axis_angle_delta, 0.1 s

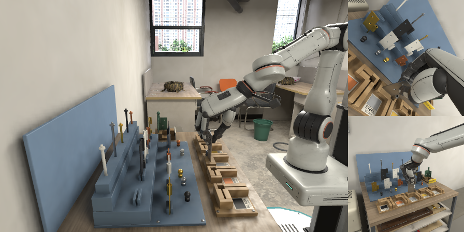R 520 125 71, 10 -28 -96, 99 7 8, 0, tips 21 57 176, 34 76 177, 8 75 178, -15 61 79, -31 59 72. Base. Camera 675 801 359, -3 -96 -29, -100 4 0

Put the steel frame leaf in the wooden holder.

position: 0.0 0.0 -0.1; rotation: -0.43 0.89 -0.16 0.1; thumb: 0.0 -0.1 0.0; index: 0.0 0.1 0.0; middle: 0.0 0.1 0.0; ring: 0.0 0.0 0.0; little: 0.1 0.0 0.0
base: 0.0 0.0 0.0
